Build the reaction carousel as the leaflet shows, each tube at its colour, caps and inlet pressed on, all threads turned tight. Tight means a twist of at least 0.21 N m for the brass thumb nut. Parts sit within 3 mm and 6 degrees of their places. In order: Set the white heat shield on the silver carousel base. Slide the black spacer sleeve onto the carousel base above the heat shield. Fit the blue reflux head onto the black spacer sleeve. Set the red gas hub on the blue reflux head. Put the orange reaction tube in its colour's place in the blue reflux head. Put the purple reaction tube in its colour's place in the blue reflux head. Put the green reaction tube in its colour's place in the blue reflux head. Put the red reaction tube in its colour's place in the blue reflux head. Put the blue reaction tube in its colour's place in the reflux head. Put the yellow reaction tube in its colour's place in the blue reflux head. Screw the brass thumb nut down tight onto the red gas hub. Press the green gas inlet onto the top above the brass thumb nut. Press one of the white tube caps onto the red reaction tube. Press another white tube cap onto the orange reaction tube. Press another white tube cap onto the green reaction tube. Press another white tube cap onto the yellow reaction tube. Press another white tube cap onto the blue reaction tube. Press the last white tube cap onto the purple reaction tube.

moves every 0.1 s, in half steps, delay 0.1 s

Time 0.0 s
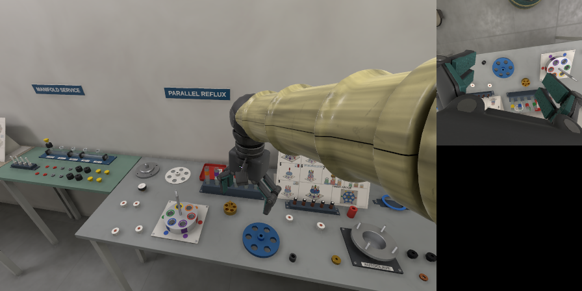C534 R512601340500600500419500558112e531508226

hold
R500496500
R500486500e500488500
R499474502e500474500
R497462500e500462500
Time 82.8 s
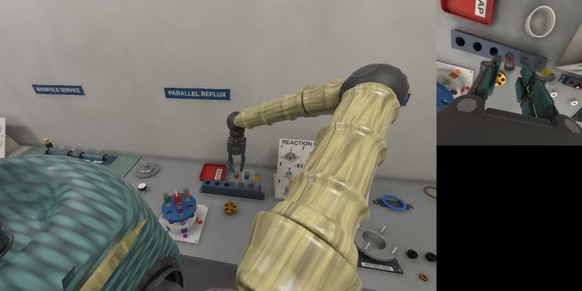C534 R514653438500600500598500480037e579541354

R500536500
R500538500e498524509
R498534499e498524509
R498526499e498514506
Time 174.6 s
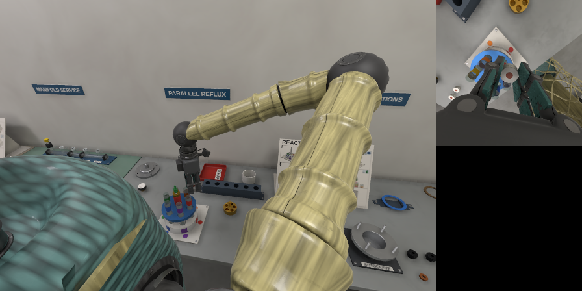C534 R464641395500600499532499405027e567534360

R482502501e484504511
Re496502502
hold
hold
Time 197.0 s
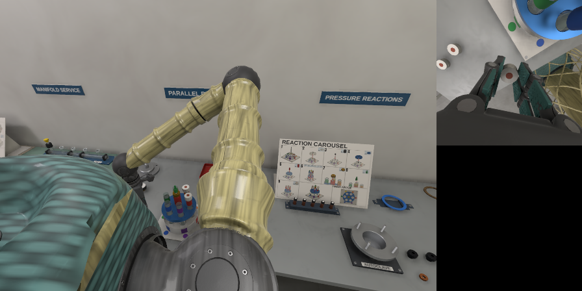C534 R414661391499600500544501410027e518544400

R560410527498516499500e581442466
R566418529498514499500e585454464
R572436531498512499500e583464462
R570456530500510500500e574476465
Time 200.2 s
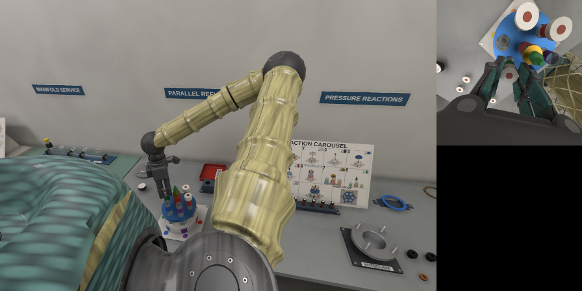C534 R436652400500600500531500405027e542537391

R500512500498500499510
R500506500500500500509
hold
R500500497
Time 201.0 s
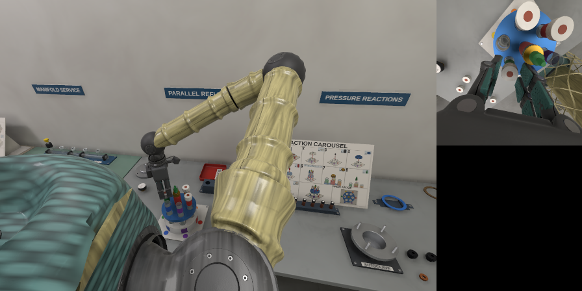C534 R436649401500600500531500405037e542536391

R444454525e453480510
R421484536e426500525
R409516542498500499511e412522534
R410544540e410540537
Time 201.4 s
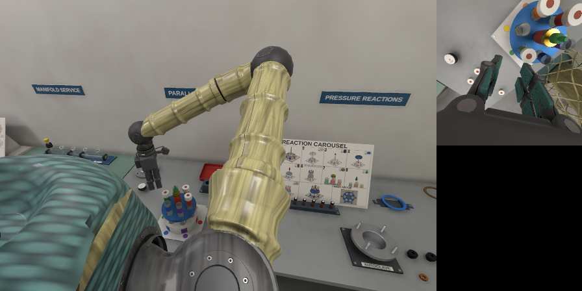C534 R421645408500600500531499405037e529536395

R418558536e412548534
R423568532e416550529
R427576530502498501500e421558526
R431580528e426564522
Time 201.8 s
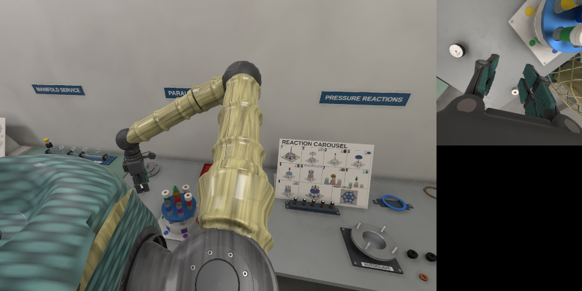C534 R404659415500600499531499405048e510547402

R434582528e427564518
R442576524e433558512
R450566520e444550508
R464548515e459538504
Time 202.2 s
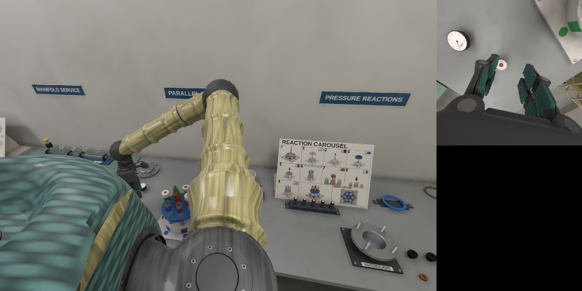C534 R391675421500600499532499405048e495560405

R477532510e473526502
R488516506e489516502
hold
hold
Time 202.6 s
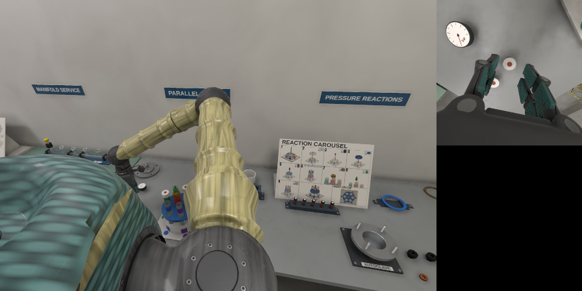C534 R388679422500600499532499405048e492564405

hold
R501522498
R501544498
R501548498e489530502
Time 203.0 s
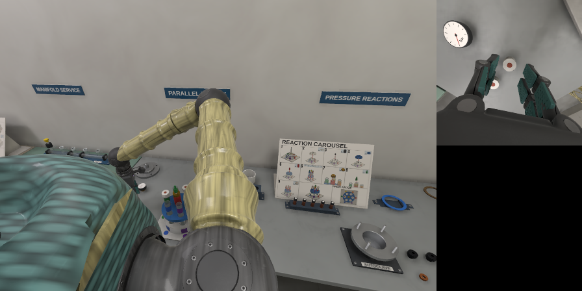C534 R388684422500600499532499405048e491566405

R502540501e492528501
R501536498e494524501
R501532498e492522501
R500520500e494514501
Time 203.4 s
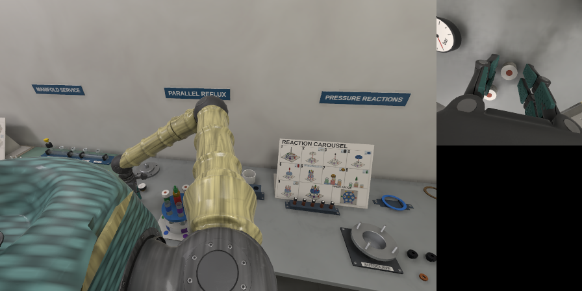C534 R388692422500600499532499405048e489571406

R500508500e497506500
Re500500500
R501498498502500501467
hold
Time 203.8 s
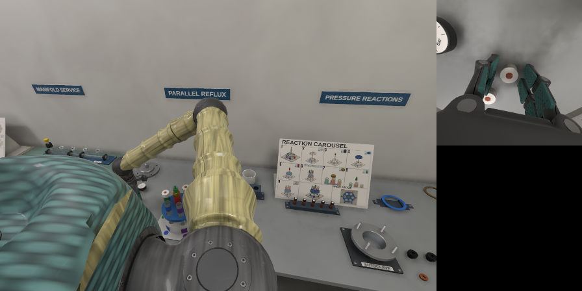C534 R388693422500600500532500405048e489572406

R500500500
hold
hold
hold
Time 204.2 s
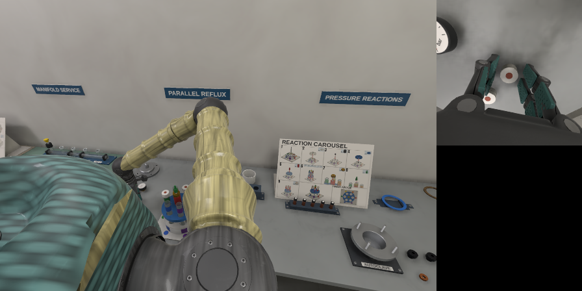C534 R388693422500600500532500405034e489572406

hold
hold
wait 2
R500478500
R503454500e513472500
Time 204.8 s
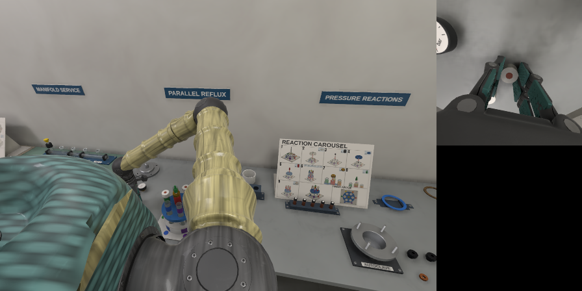C534 R388693422500600500532500405027e490570406

R520430497e531454498
R539420492e550446497
R553416490e562440494
R561418488498500499500e566436489
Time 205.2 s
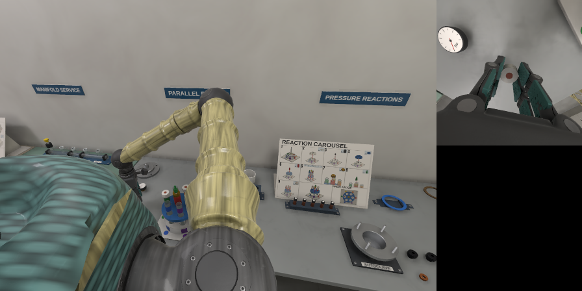C534 R394677421499600501532501405027e500559405

R564422488e571440486
R565422486e573442482
R569424484e578446479
R574428485e579448474
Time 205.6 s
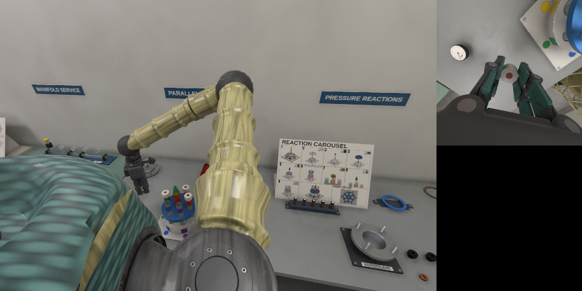C534 R408661418499600501532501405027e516546401

R576432485e582452471
R578436483e584456468
R583444482e586462465
R587454480e587468460
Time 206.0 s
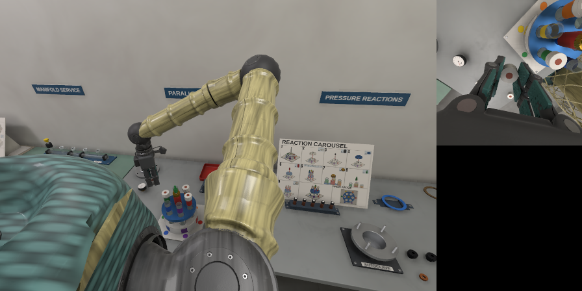C534 R424646414499600501532501405027e534536394

R583470482e580480463
R573486482e570490467
R555498486e551494476
R536504492e534502485
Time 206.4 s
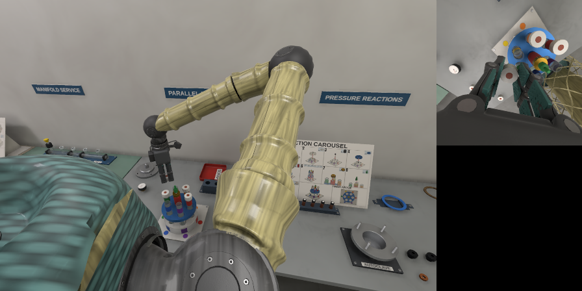C534 R441641410499600500532501405027e549533386

R517502498e515502494
Re504498498
R500500500
hold
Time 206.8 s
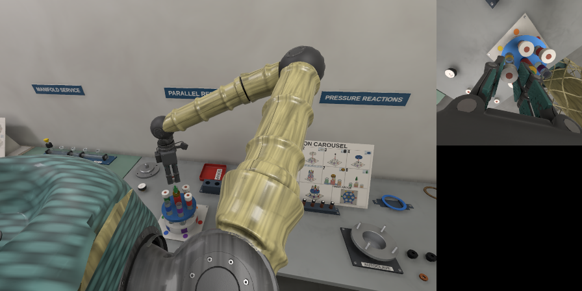C534 R445641410500600500532500405027e551534386

R500504500
R500522500
R500540500
R500548500e493526512
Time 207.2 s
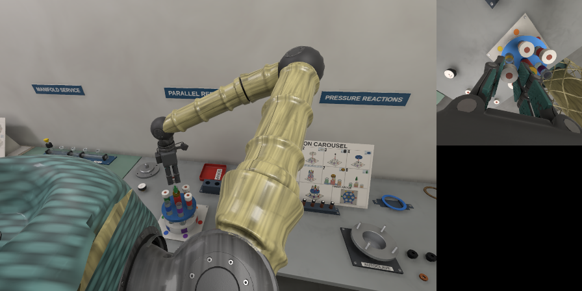C534 R445645410500600500532500405027e550535387

R498544499e496528512
R501536498
R501530498
R498528499
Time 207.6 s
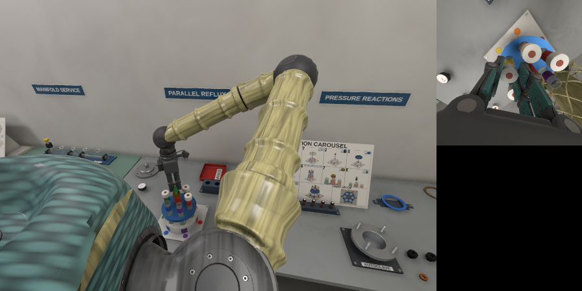C534 R445653410500600500532500405027e549540389

R500530500
hold
hold
R502518501
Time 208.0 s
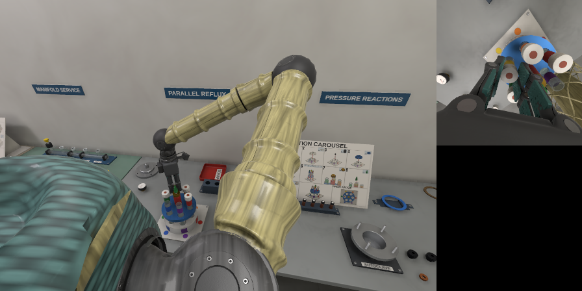C534 R445654410500600500532500405027e548540389

R501504498e506506499
R500492500
R500482500
R500482500
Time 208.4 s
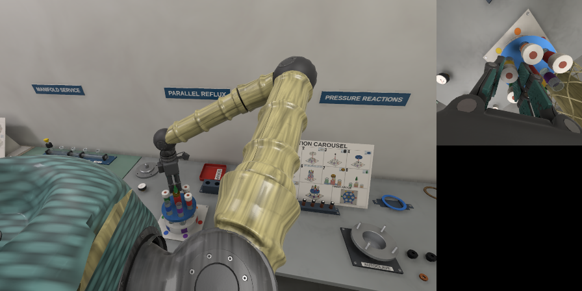C534 R445653410500600500532500405027e549539388

hold
hold
R500500500
hold
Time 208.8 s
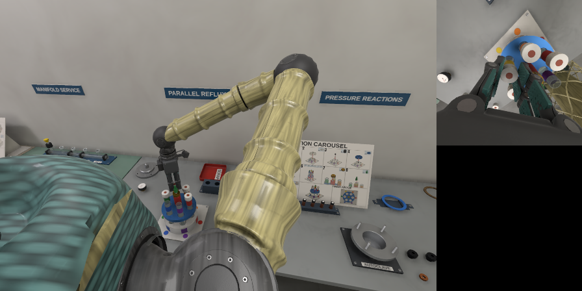C534 R445652410500600500532500405027e549539388

hold
R500504500
R500510500
R500514500
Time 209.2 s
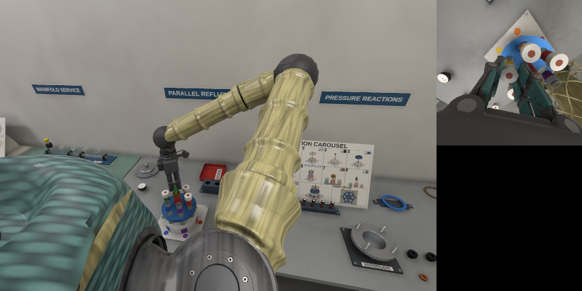C534 R445652410500600500532500405027e549539388

R500512500500500500510
hold
hold
R498500499
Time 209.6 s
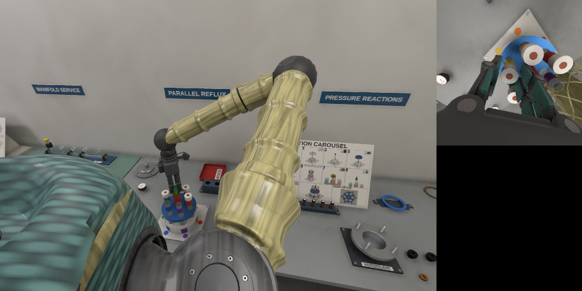C534 R445654410500600500532500405037e549540389

R498496499
R498478499e506492495
R496458499e507480490
R475448496e487474498
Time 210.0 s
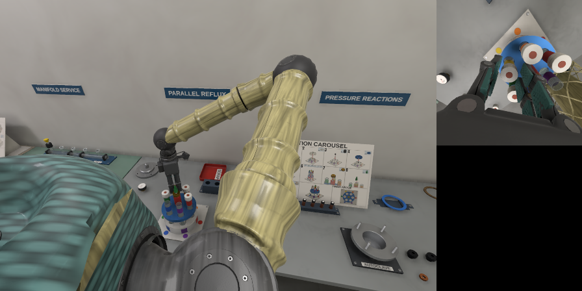C534 R445651410500600500532500405037e550538388

R449448494e462474507
R423468490e434482521
R406492482e414494531
R401514476e406506535
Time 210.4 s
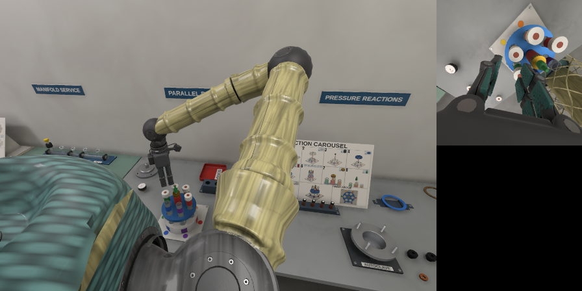C534 R432642408500600500532500405037e537533392

R406528472500500500510e405516534
R410536470e407522530
R414544468e410526527
R418552466e412534524
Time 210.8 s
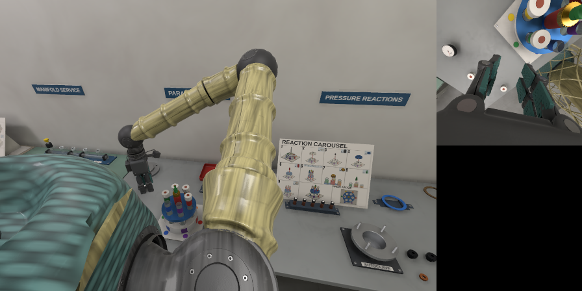C534 R412649402500600500532500405047e517538398

R424556465e414536521
R426560465e412538517
R429562464e419542514
R432566461e419548512
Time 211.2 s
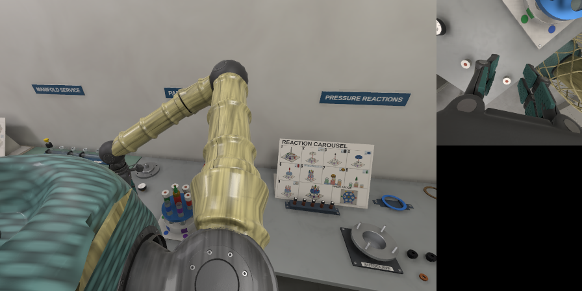C534 R396661395500600500532500405047e498546403

R436566462e420546507
R445560464e428542503
R454550468e442538501
R465536476e456526499
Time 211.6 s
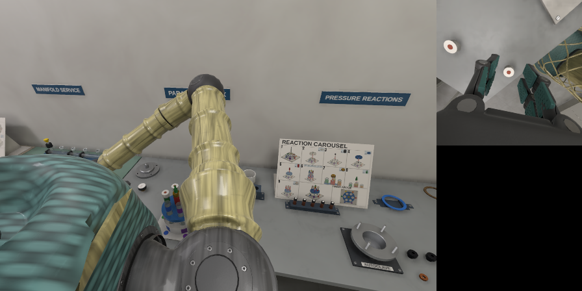C534 R382675387500600500532500405047e482556404

R476522482e473520500
R489510492
hold
hold
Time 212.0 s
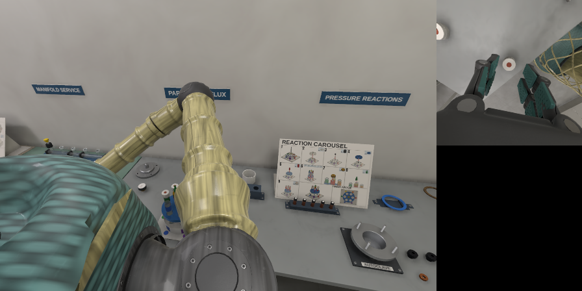C534 R378679384500600500532500405047e478558404

hold
R498522499
R498542499
R498548499e489530502
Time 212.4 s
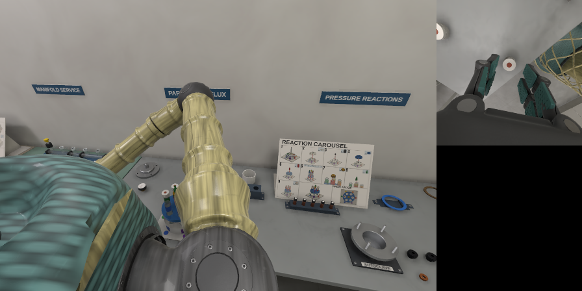C534 R378682384500600500532500405047e477561404

R500540500e493532502
R500536500e492528501
R500532500e490524500
R500522500
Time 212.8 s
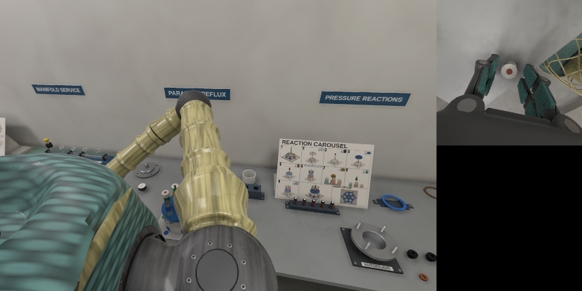C534 R378690384500600500531500405047e476566404

hold
hold
R501498498500500500467
hold
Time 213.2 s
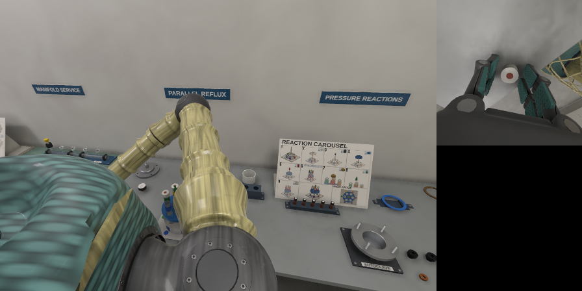C534 R378693384500600500532500405047e475567404

hold
hold
hold
hold
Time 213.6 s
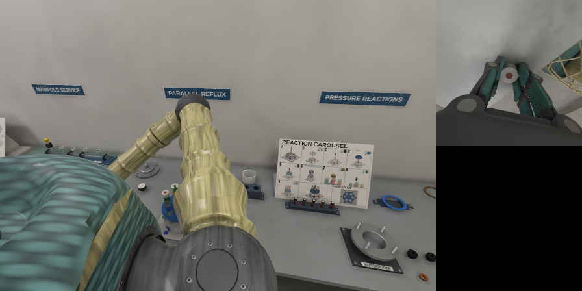C534 R378693384500600500532500405028e475567404

R500478500
R506452499
R522428501e537448500
R540416503e557442500
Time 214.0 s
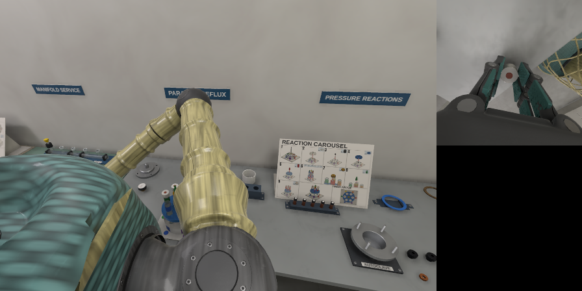C534 R380684384500600500532500405028e479560404

R558412506e570436497
R568416506e578434493
R571422506e584442491
R574424505e585442486
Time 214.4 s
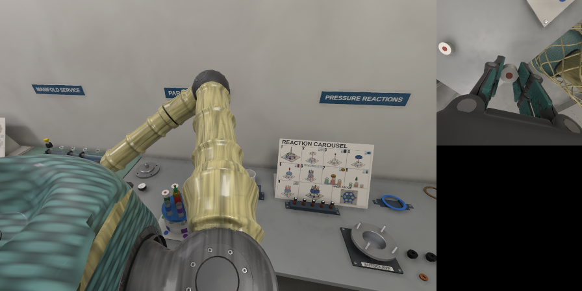C534 R393666385499600500532501405028e495546403

R580428507e589442482
R581432508e594448478
R584436508e599456474
R590440507e601456468
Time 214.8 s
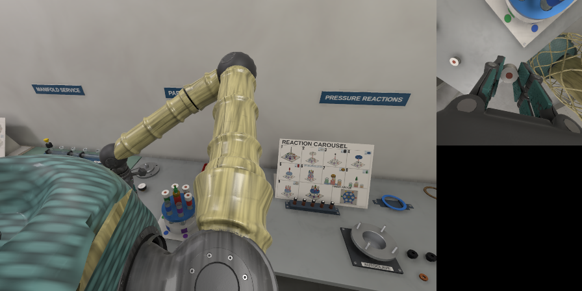C534 R411651386499600500532501405028e516535398

R594448508e604464465
R594458508e603472462
R590472507e595484464
R580486507e582492467
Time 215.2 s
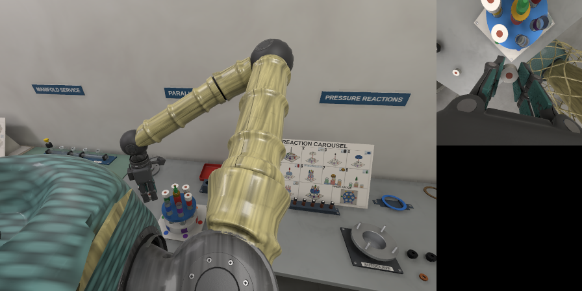C534 R431642388499600500532501405028e538529390

R561498506e556498475
R539502504e536502485
R518502503
hold
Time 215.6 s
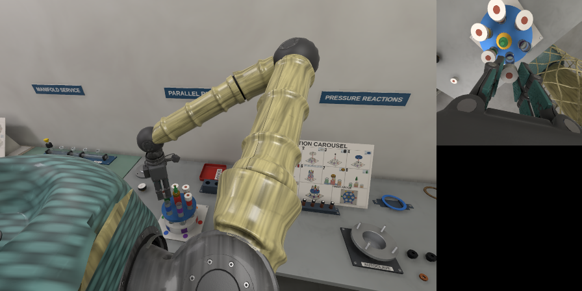C534 R440641389500600500532500405028e547529386

hold
hold
R500522497
R500542497
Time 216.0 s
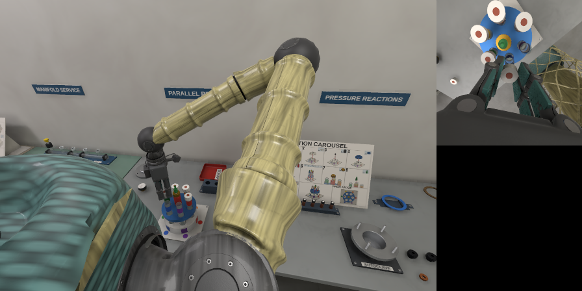C534 R440643389500600500532500405028e547530386

R498548499
R500542500e490526513
R501536498e494526511
R501530498e496522509
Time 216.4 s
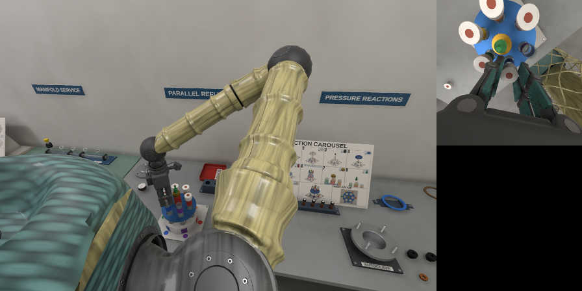C534 R440653388500600500532500405028e544535389

R500528500e496520509
R498528499
R500530500
R502528501
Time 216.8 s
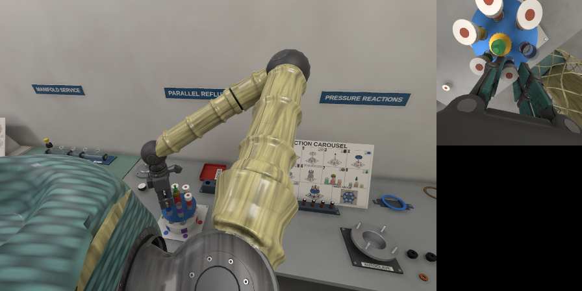C534 R440654388500600501532501405027e544536390

R502516501
R500502500
R500490500
R500482500e504492495
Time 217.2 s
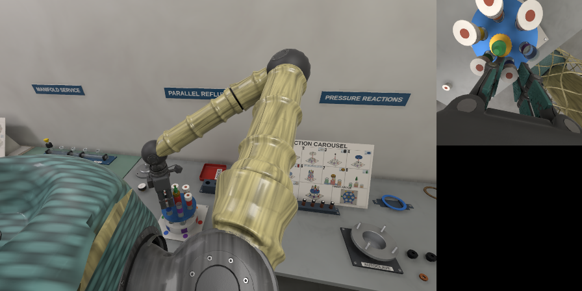C534 R440654389500600500532500405027e544535389

R498482499e505494496
hold
hold
R500500500
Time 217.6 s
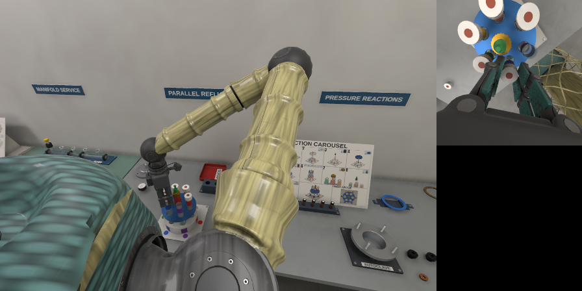C534 R440651389500600500532500405027e545534389

hold
hold
R500506500
R500512500
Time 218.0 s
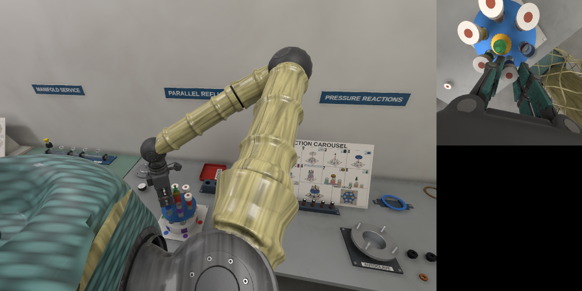C534 R440652389500600500532500405027e545534389

R500512500
R498510499500500500510
R498506499500500500509
hold
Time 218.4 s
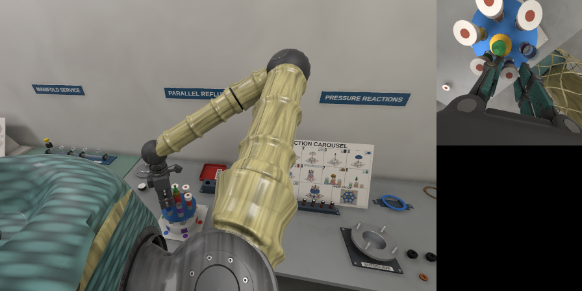C534 R440654388500600500532500405037e544536390

hold
R500496500
R500478500
R493458502e506478489
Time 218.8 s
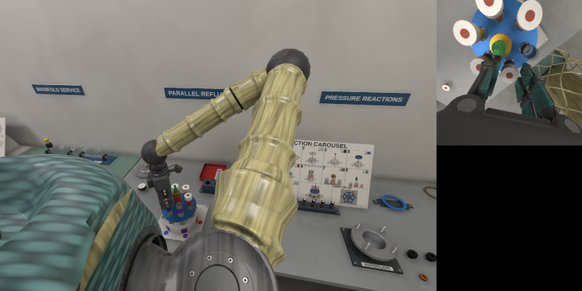C534 R440652389500600500532500405037e544534389

R469446514e488476496
R444448528e460478507
R423470540e433492522
R410500543e420514533
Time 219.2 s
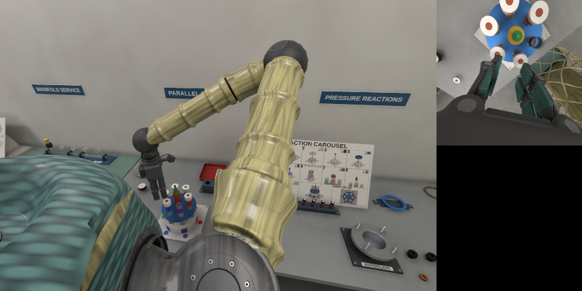C534 R430642394500600500532500405037e537530390

R409524544e411526536
R414536545500500500511e412534534
R416546542e413540532
R417552540e416546529
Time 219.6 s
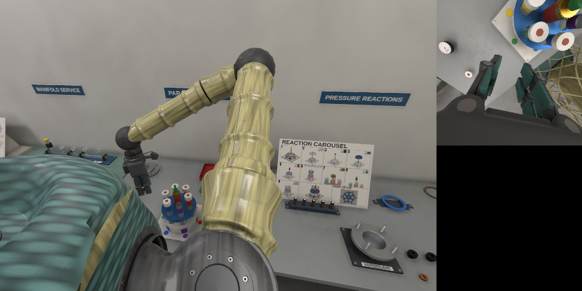C534 R411649403501600499532499405048e518537398

R421558538e419548524
R422560537e422554521
R424560538e420554517
R423560540e422556514
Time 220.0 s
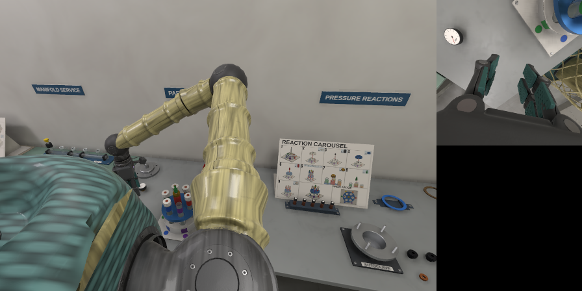C534 R394661412501600499532499405048e500548403

R424562538e423556510
R425562536e425560506
R432556534e430556503
R441546528e438544499
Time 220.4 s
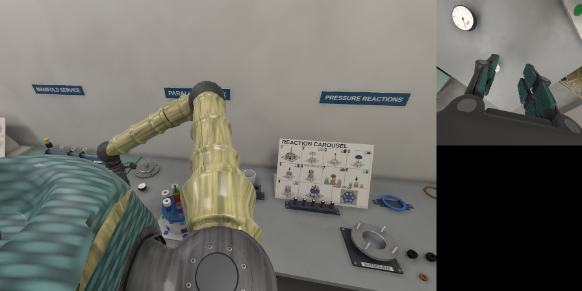C534 R378674420501600499532498405048e484561405

R457534520e457532498
R472524514e474524498
R487512508e488510499
Re497506500
